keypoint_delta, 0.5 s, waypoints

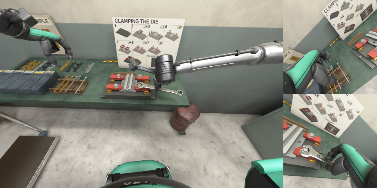R 85 341 332, 0 100 6, 32 -6 94, 14, tips 14 32 124, 25 62 125, 6 62 126, -10 43 56, -22 42 51. L -342 225 385, 0 100 0, -18 0 -98, 54, tips 15 -12 125, 23 -81 126, 6 -81 125, -10 -40 66, -21 -39 59. Base. Camera 428, 1 76 65, 100 -1 0

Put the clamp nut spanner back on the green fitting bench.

R511499507505500513492502486t504522492i497487495m499488495r500500500l500500500 L500500499499500497500499505t500500500i500500500m500500500r500499500l500500499 B500500500
